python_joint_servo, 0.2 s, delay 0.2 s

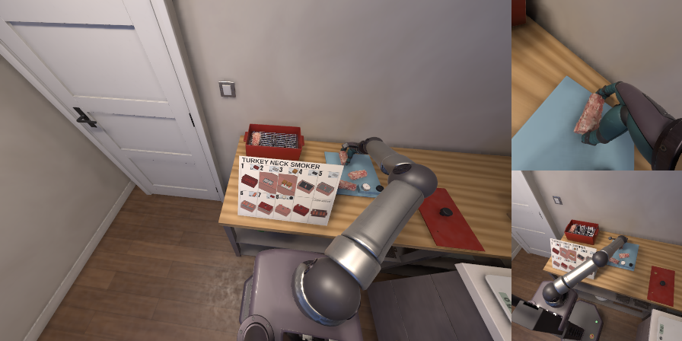R joints 40 77 35 47 -20 28 -27, 745 -268 43, 0 0 -100, 100 3 0, 84, tips 15 -1 125, 23 100 126, 6 97 125, -10 42 57, -22 41 52. Torso joints 794. Base. Camera 18 161 792, 60 8 -80, 13 -99 0
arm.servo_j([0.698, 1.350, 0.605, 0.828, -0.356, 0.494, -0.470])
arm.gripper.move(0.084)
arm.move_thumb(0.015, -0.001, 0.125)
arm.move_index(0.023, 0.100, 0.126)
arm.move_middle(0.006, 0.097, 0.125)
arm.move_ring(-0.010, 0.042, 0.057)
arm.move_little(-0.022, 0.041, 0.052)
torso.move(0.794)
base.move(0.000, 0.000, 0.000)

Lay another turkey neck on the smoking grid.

arm.servo_j([0.586, 1.140, 0.516, 1.034, -0.367, 0.442, -0.242])
arm.gripper.move(0.070)
arm.move_thumb(0.015, 0.011, 0.126)
arm.move_index(0.024, 0.095, 0.128)
arm.move_middle(0.006, 0.090, 0.125)
arm.move_ring(-0.011, 0.043, 0.056)
arm.move_little(-0.021, 0.041, 0.052)
